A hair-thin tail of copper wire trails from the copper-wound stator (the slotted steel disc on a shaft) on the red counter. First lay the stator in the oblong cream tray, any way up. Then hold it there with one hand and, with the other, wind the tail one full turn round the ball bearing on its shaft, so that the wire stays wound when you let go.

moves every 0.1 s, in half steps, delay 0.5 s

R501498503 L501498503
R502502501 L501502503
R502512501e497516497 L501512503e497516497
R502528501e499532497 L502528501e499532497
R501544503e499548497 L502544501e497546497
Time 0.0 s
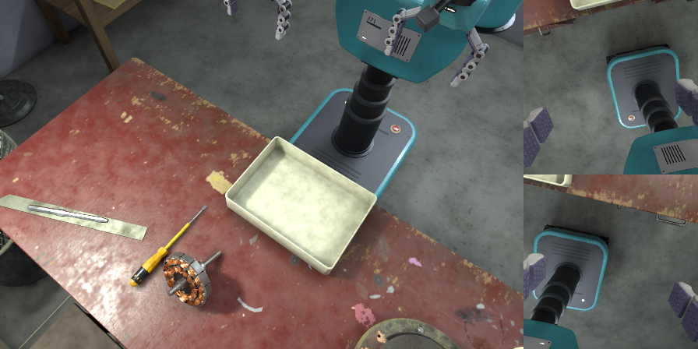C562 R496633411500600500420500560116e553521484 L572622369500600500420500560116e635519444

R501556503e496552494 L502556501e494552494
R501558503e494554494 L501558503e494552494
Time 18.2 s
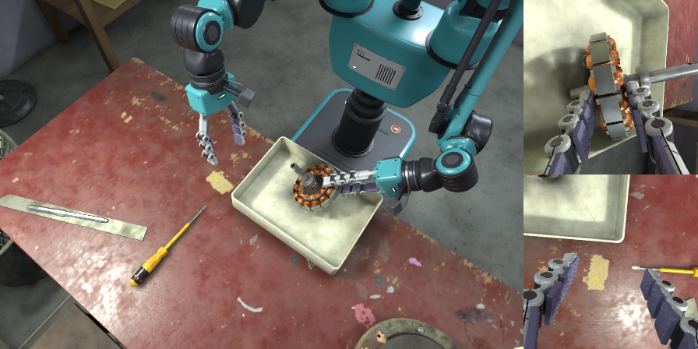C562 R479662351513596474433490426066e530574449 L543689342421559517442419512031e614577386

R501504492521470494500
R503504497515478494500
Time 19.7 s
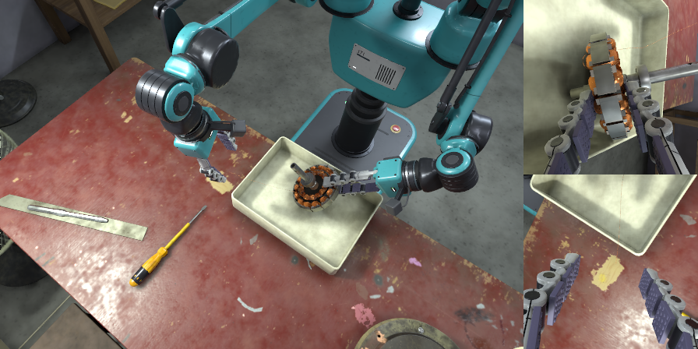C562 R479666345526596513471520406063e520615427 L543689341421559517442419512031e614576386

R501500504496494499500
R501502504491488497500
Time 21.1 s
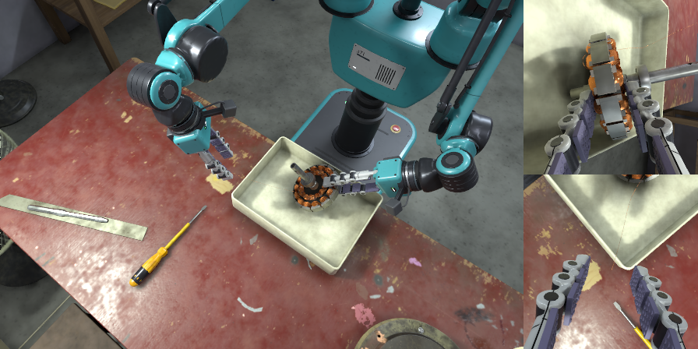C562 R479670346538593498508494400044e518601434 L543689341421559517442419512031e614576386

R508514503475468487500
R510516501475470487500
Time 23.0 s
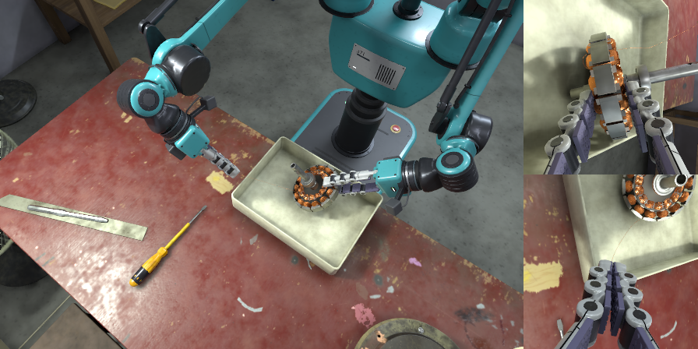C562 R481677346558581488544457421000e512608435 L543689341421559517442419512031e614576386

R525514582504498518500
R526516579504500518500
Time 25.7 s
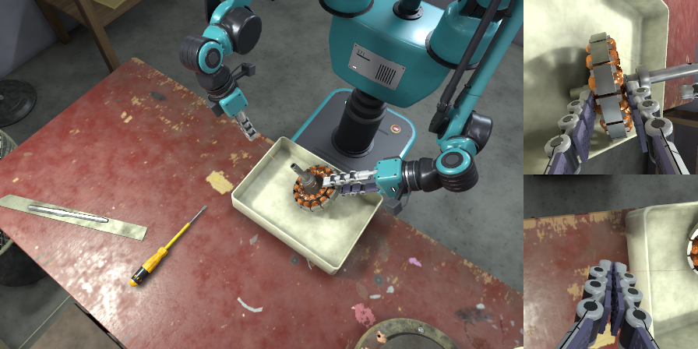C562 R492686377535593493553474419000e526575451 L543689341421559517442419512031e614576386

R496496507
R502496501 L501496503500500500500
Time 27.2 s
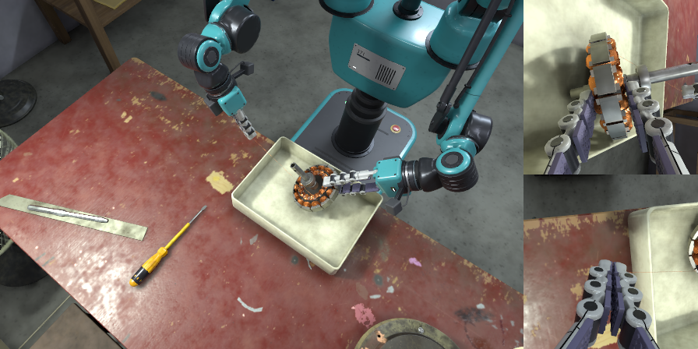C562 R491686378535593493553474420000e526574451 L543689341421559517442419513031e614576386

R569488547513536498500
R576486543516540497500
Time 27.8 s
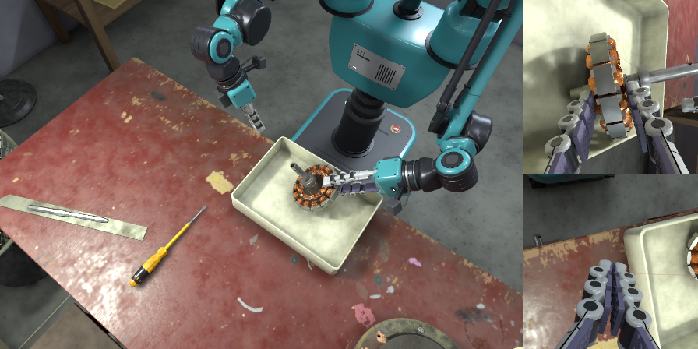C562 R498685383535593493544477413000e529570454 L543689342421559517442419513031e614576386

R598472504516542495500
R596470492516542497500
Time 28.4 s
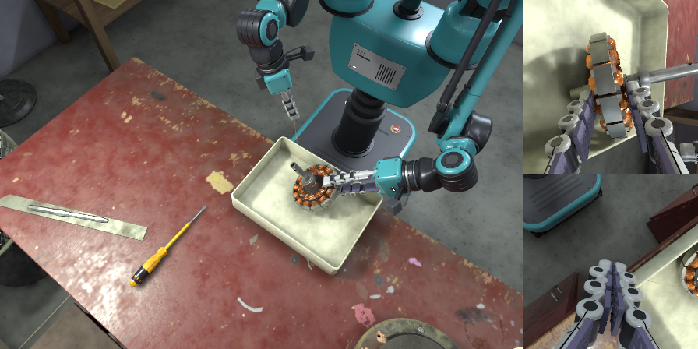C562 R523680389535594493504491401000e543560463 L543689342421559517442419513031e614576386

R569460445514542496500
R561458438515542494500
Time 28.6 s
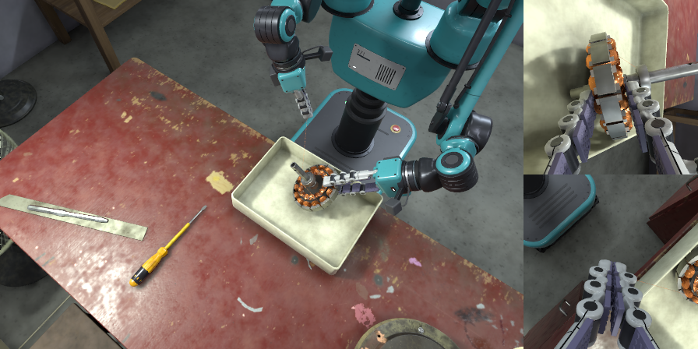C562 R531677388534594493491496400000e547558465 L543689342421559517442419513031e614577386

R552458433515540494500
R544460426516542495500
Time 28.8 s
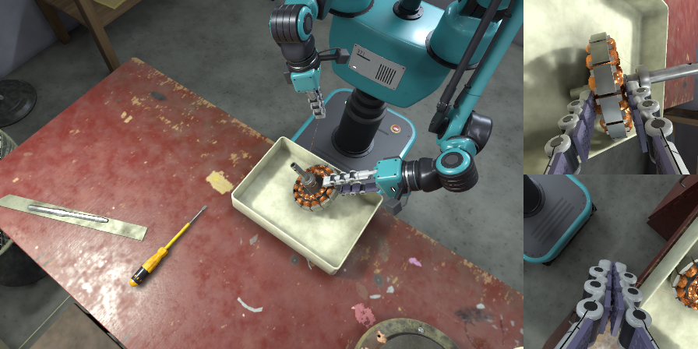C562 R537675385535594493482499402000e549557466 L543689342421559517442419513031e614577386

R537464422516542497500
R528468419514542496500
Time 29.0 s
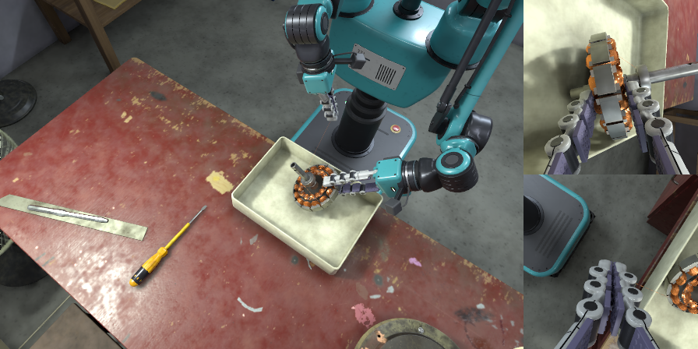C562 R544671380534594493466506406000e553557466 L543689342421559517442419513031e614577386

R520472416514542496500
R511476413515542494500
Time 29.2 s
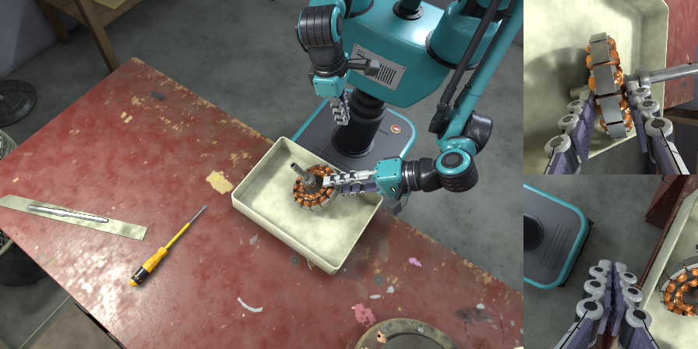C562 R548669375534594493458509410000e554557465 L543689342421559517442419513031e614577386

R502482412515542494500
R494488411514542496500
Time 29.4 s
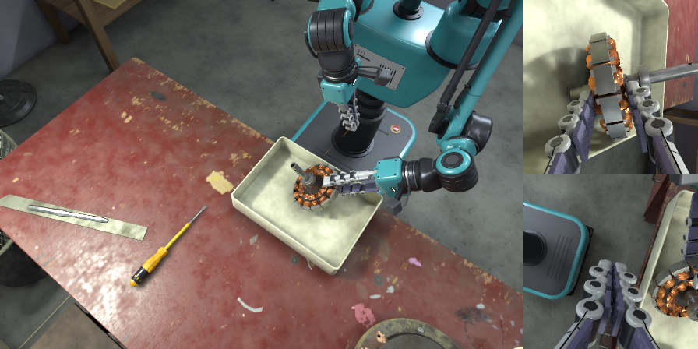C562 R551666369535594494447514416000e554558463 L543689342421559517442419512031e614577386

R487492413514542496500
R478498415514542496500
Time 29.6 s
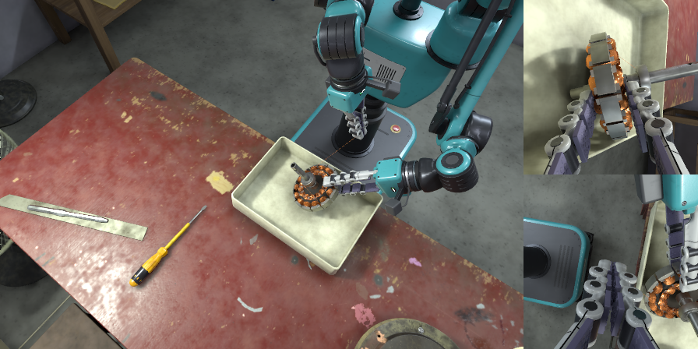C562 R553663361534594494437518424000e555559459 L543689341421559517442419512031e614577386

R471504418514542496500
R467514423514542496500 L499496502
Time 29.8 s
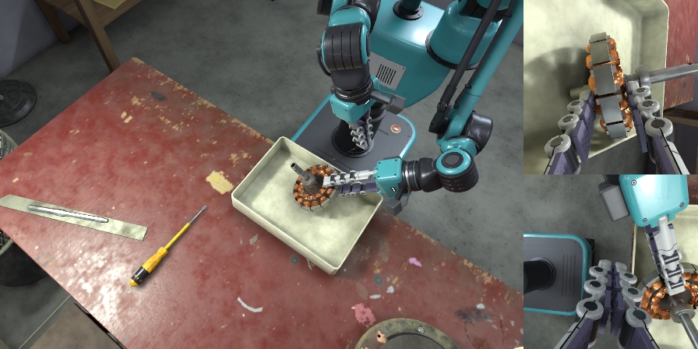C562 R554661354535594494428522434000e555562454 L543689341421559517442419512031e614576386

R464522426514542496500
R459532433514542496500
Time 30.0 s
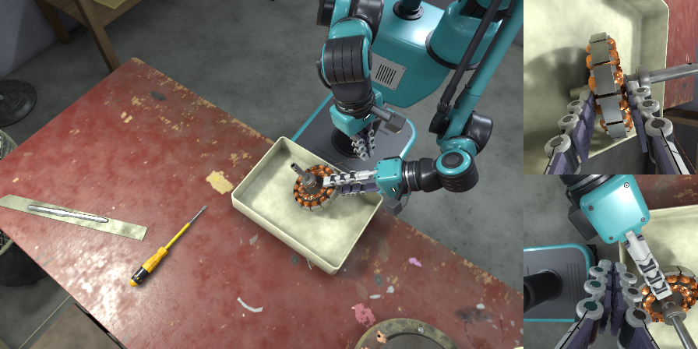C562 R553661346535594494421526445000e554566449 L543689341421559517442419512031e614576386

R455538438513542498500
R450542447513542498500
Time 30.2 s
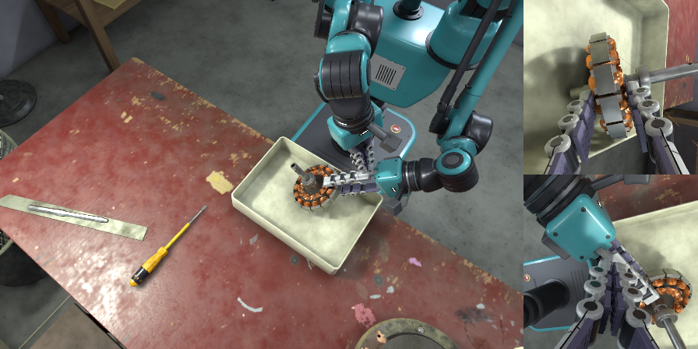C562 R551661338535594494415529457000e552570443 L543689341421559517442419512031e614576386

R445544456513542498500
R441546467514542496500
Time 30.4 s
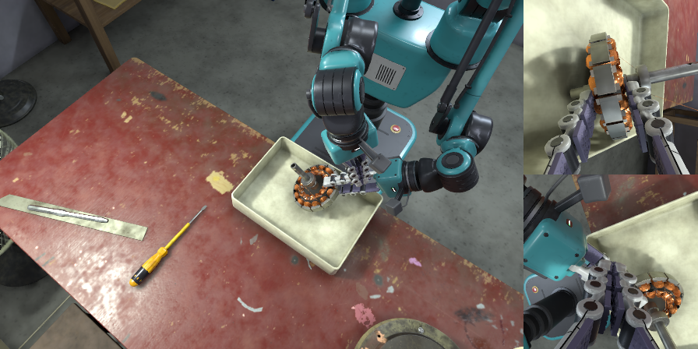C562 R548663331535593494410532469000e551576437 L543689341421559517442419512031e614576386

R439546475514542496500
R433544486513542498500
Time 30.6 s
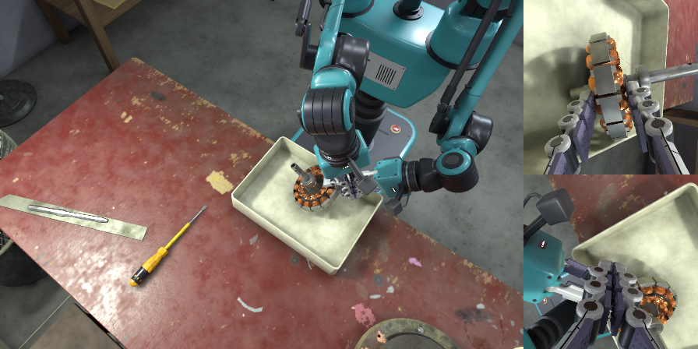C562 R544666325535593494408534483000e548583432 L543689341421559517442419512031e614576386

R430542495513542498500
R430540506513540498500
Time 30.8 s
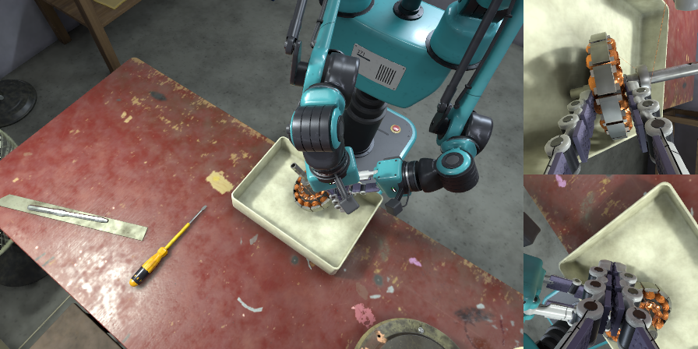C562 R539671319535593494406535500000e545594425 L543689341421559517442419512031e614576386

R429536516513540498500
R432532526515540499500
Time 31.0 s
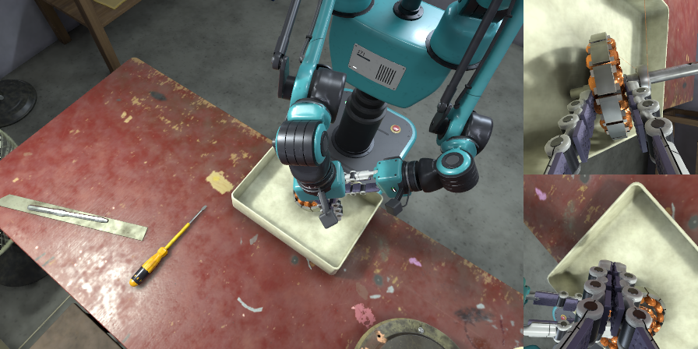C562 R535674317535593494407536510000e543597424 L543689341421559517442419512031e614576386

R433530534516542497500
R442530541516542497500
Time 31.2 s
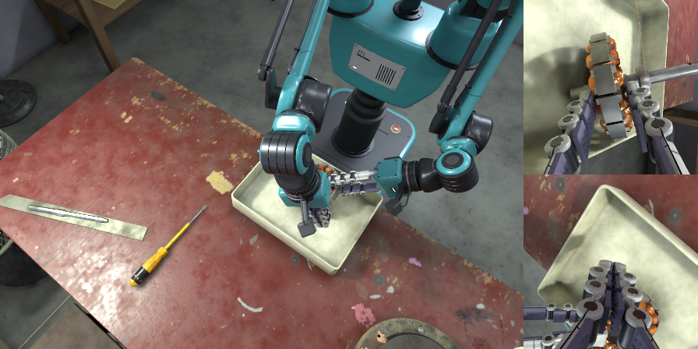C562 R529678315535593494410536523000e540604421 L543689341421559517442419512031e614576386

R448532548516542497500
R458532555515540499500
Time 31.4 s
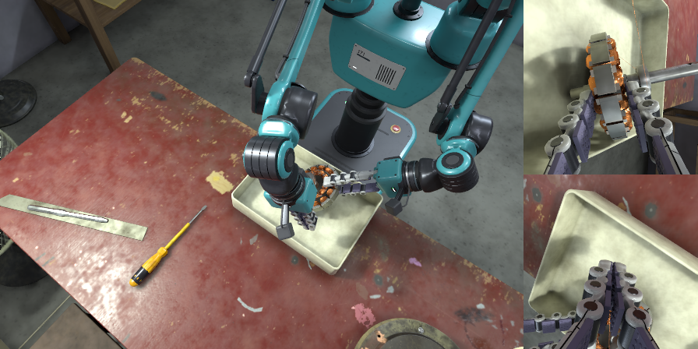C562 R521683316535593493415535539000e536610421 L543689341421559517442419512031e614576386

R465534560515540499500
R474530565515540499500
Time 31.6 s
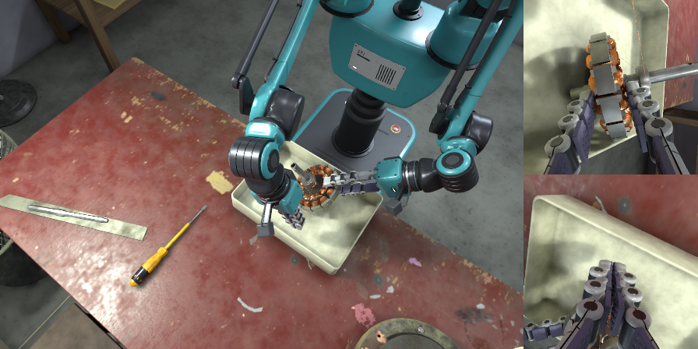C562 R517686318535593493419534548000e535610421 L543689341421559517442419512031e614576386

R481526568516542497500
R489520570516542497500
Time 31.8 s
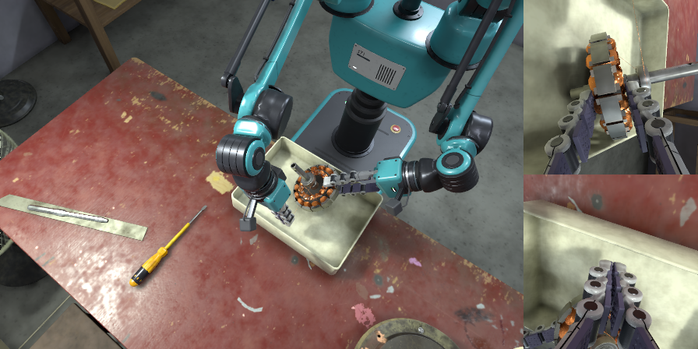C562 R511689322535593493427532560000e532610422 L543689341421559517442419512031e614576386

R495516572516540497500
R503510571516540497500
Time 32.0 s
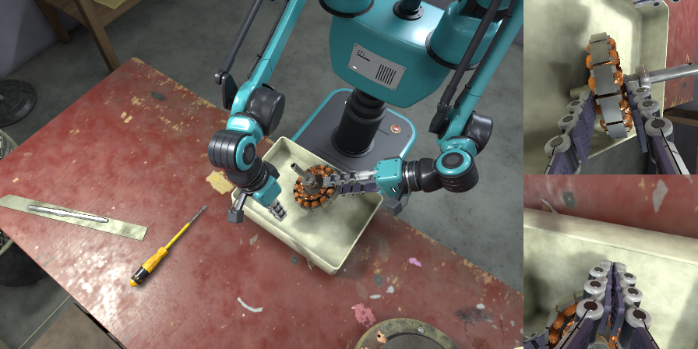C562 R508692326535593493435530570000e530607424 L543689341421559517442419512031e614576386

R510506571516540497500
R517500569518540498500
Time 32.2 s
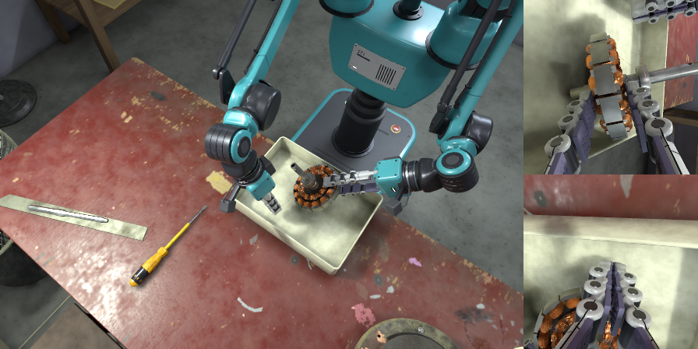C562 R506695332535593493445527579000e529603426 L543689341421559517442419512031e614576386

R522494567518540498500
R526488560518540498500
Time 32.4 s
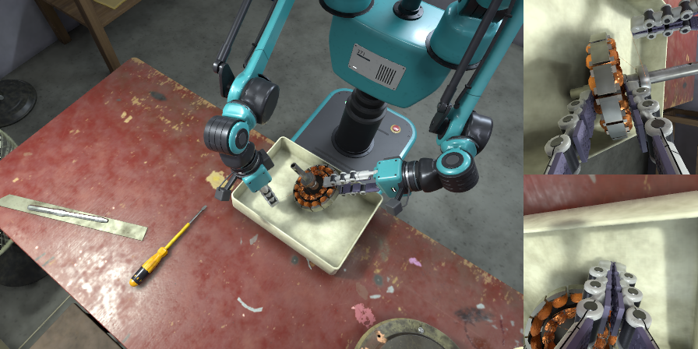C562 R505697338535593492456524587000e528599429 L543689341421559517442419512031e614576386

R529484556516542497500
R534480550516542497500
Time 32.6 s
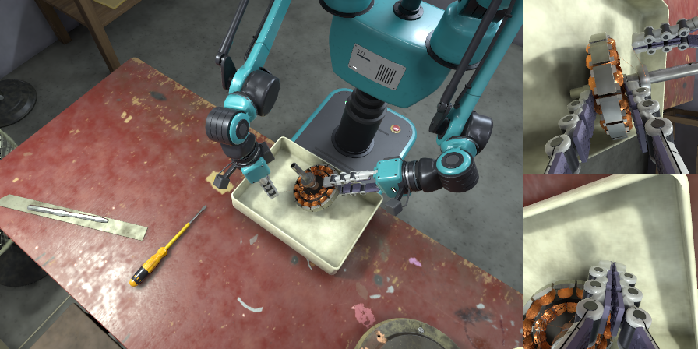C562 R506698346535593492470519594000e528592433 L543689341421559517442419512031e614576386

R540476545518540498500
R542474538518540498500
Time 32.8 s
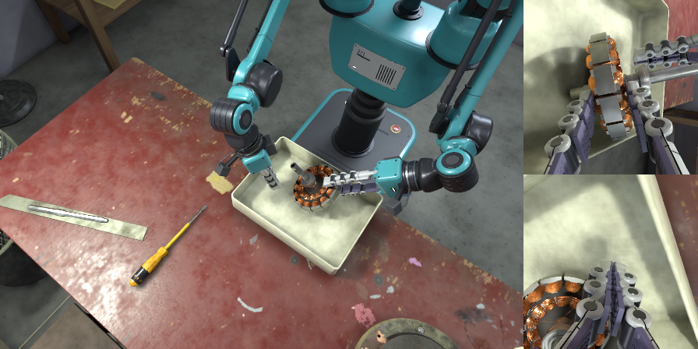C562 R508698351535593493482514597000e529588435 L543689341421559517442419512031e614576386

R544472532518540498500
R545470524518540498500
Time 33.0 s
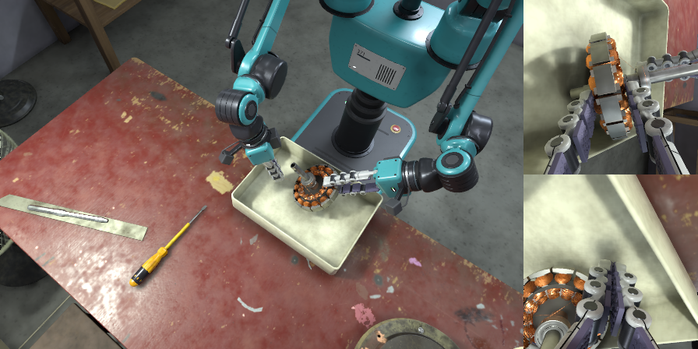C562 R510697355535593493492511599000e530586436 L543689341421559517442419513031e614576386

R545468517518540498500
R544466508516540497500
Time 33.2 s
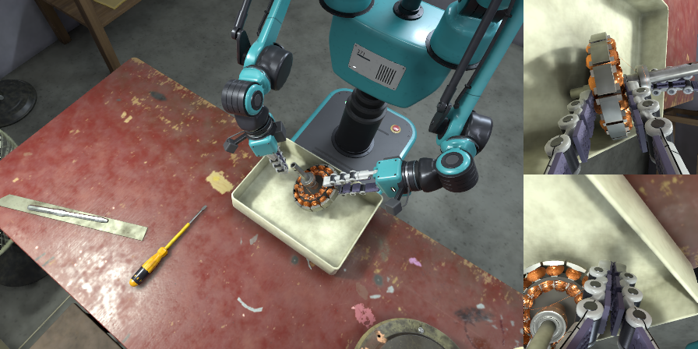C562 R513696359535593492505507600000e532582439 L543689342421559517442419513031e614576386

R544466502516540497500
R542466495516540497500
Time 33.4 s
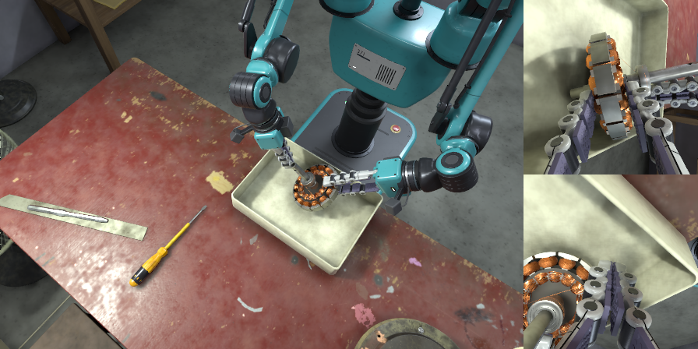C562 R517694362535593492518501598000e534578441 L543689342421559517442419513031e614576386

R539468490516540495500
R535468484516540495500
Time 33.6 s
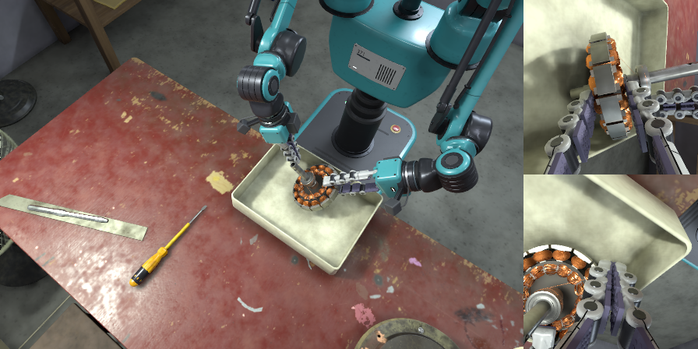C562 R520691363535593492530496595000e536575443 L543689342421559517442419513031e614577386

R534470480516540495500
R530470474516540497500
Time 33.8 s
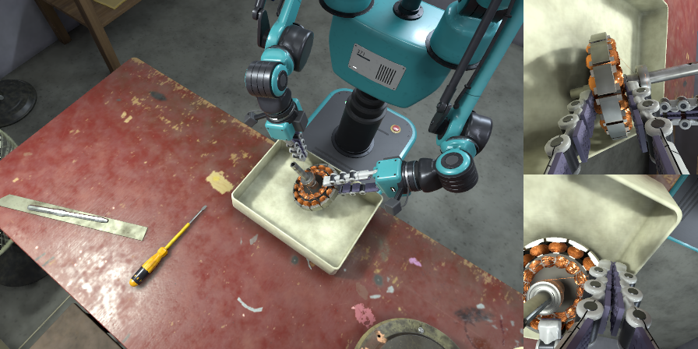C562 R524689364535594492542492590000e539573445 L543689342421559518442419513031e614577386

R524470472516540497500
R518472470516540495500
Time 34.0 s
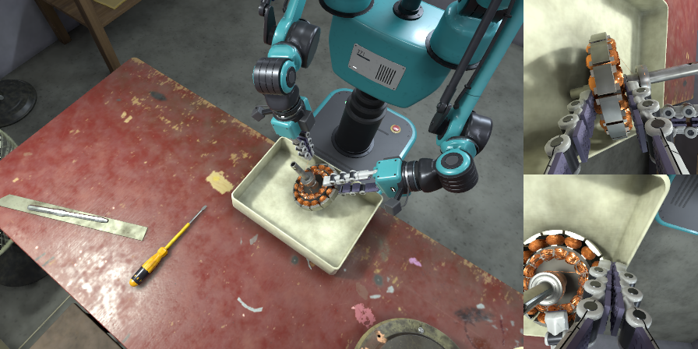C562 R528686363534594492556486582000e542570447 L543689342421559518442419513031e614577386

R513476468516540495500
R509480467515540494500
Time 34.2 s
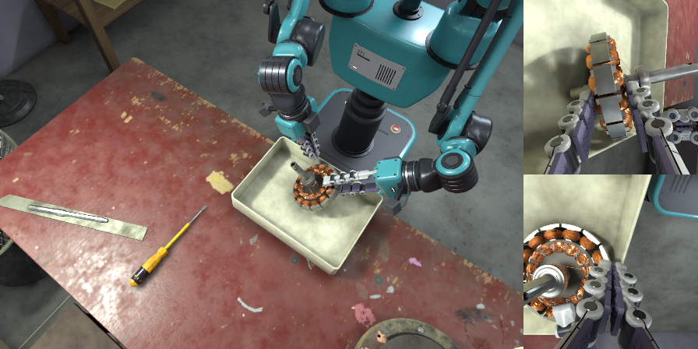C562 R531683361535594493565482574000e543570447 L543689342421559518442419513031e614577386

R505482466514540496500
R503484467514540496500
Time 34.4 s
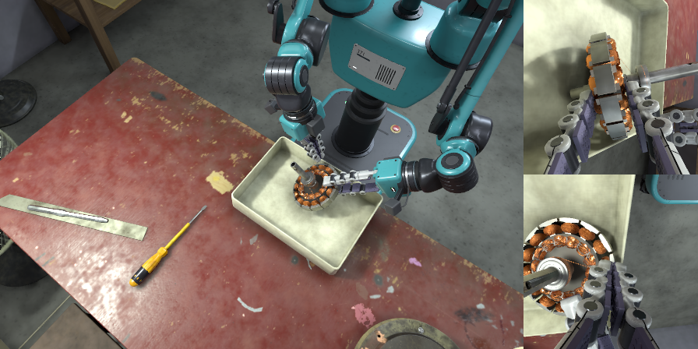C562 R532682359534594493572479566000e544570446 L543689342421559518442419513031e614577386

R498488468514540496500
R497492472515542494500
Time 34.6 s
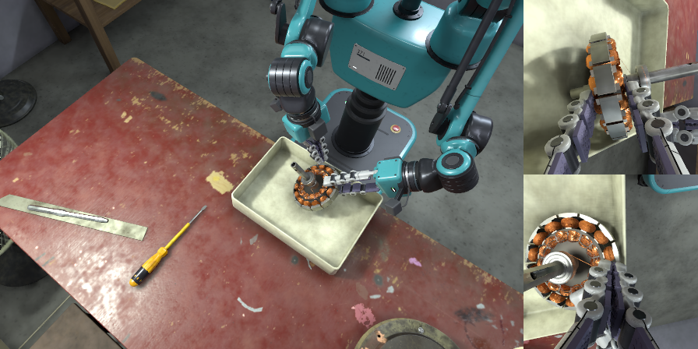C562 R533680356534594493579475556000e545570446 L543689342421559518442419513031e614577386

R496494475515540494500
R496496482512536496500
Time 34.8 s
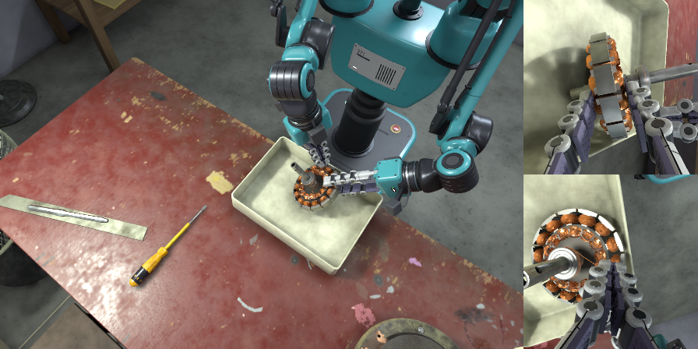C562 R534679353534594493585472544000e545571445 L543689342421559518442419512031e614577386

R494496485510528497500
R497496490505518497500
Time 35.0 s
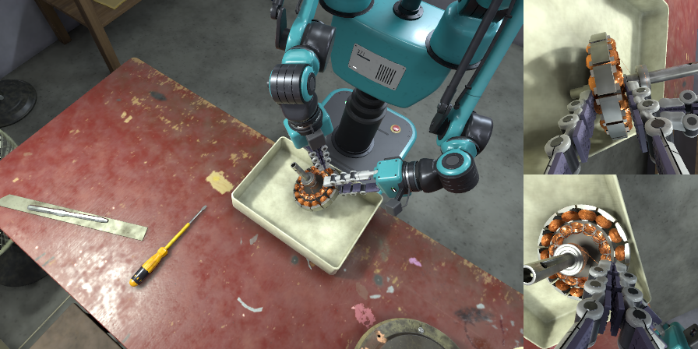C562 R534678350534594493590470532000e545572443 L543689342421559518442419512031e614577386

hold
R503496499500502500500
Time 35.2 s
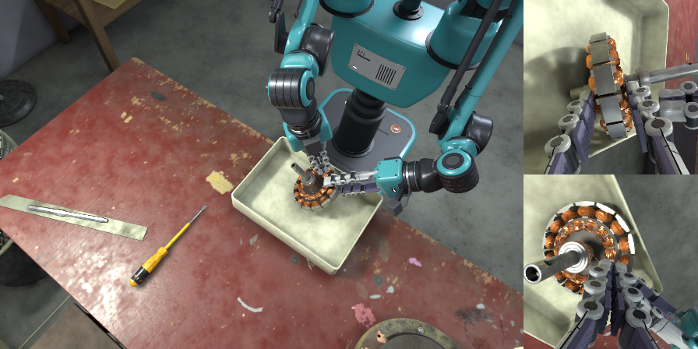C562 R533678348535594493593467518000e544574442 L543689341421559517442419512031e614577386

R502494501
hold
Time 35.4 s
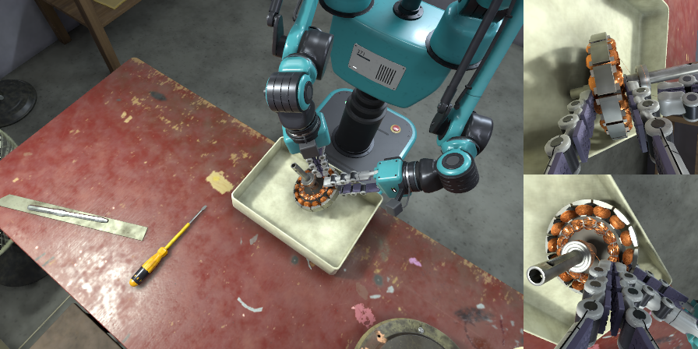C562 R532678346535594494594466507000e544575440 L543689341421559517442419512031e614577386

R502494501498500499514
hold
